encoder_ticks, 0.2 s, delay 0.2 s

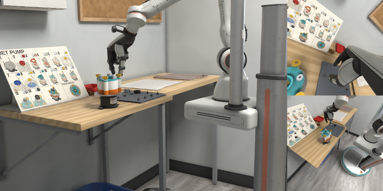R joints -40 -1 118 -55 48 62, 523 278 994, 4 1 -100, 99 -11 3, 22, tips 21 36 177, 22 97 178, 9 62 105, -14 57 94, -31 56 81. Torso joints 462. Base. Camera -777 1357 1174, 71 -68 -18, -70 -72 -2
1592,2040,3394,1418,2595,2749,22,21,36,177,22,97,178,9,62,105,-14,57,94,-31,56,81,462,0,0,2048

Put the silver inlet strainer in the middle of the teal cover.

1725,2081,3416,1405,2496,2777,23,21,36,177,21,97,178,9,63,104,-14,57,93,-30,56,84,462,0,0,2048
